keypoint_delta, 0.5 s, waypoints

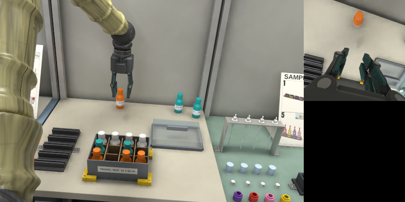R -83 498 998, 0 100 -1, 100 0 -4, 42. Camera 639, 3 47 88, 100 -7 0

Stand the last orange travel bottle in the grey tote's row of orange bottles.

R486510612500499502500500502
